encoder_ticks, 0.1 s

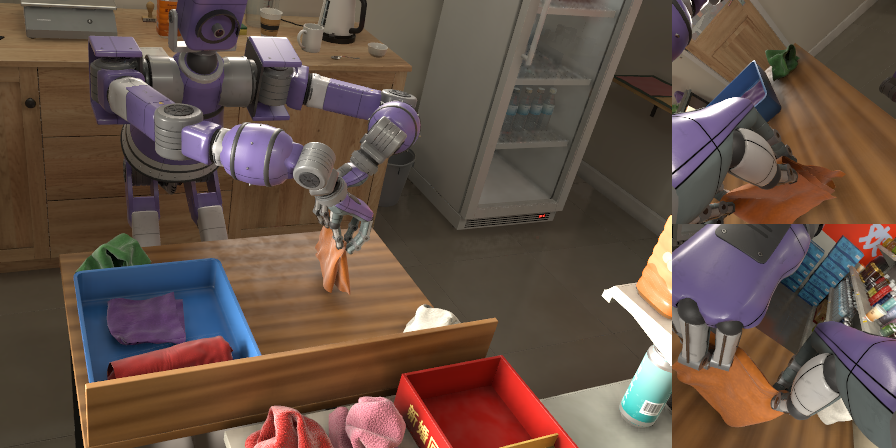R joints 126 -10 -88 43 115 -64 -42, 567 207 143, 0 1 -100, 1 100 1, 0, tips 14 35 125, 19 50 125, 5 49 125, -13 47 121. L joints 111 68 -71 108 115 -72 -55, 467 209 137, 10 0 -99, 1 100 0, 0, tips 15 -38 126, 22 -52 126, 4 -51 126, -13 -47 122. Torso joints 339. Base. Camera 1634 -404 927, -75 41 -52, 39 91 16
3477,1935,1045,2534,3355,1322,1573,0,14,35,125,19,50,125,5,49,125,-13,47,121,3314,2819,1242,3275,3354,1226,1419,0,15,-38,126,22,-52,126,4,-51,126,-13,-47,122,339,0,0,2048

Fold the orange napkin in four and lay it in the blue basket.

3474,1941,1044,2542,3353,1326,1573,0,17,54,118,20,38,121,5,45,123,-13,47,121,3310,2818,1240,3277,3350,1231,1420,0,17,-61,117,20,-38,120,4,-44,123,-13,-47,122,339,0,0,2048
